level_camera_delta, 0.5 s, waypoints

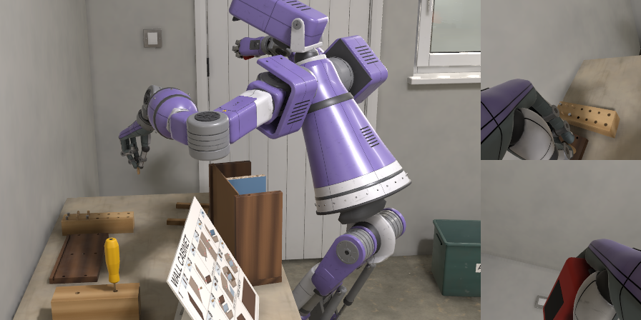R 22 338 2396, -10 34 93, -99 -16 -5, 33, tips -4 21 121, 22 65 124, 5 74 126, -15 67 122. L -287 541 1740, -1 100 2, 82 2 -58, 0, tips 15 -38 124, 24 -53 126, 6 -49 125, -10 -41 61. Base. Camera 791, 0 29 96, 100 1 0

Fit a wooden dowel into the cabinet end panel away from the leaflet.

R502500501500500500485t513548479i498475489m500482494r503492498 L502499501500500500500t501496499i500503499m500501500r500500500 B496438498
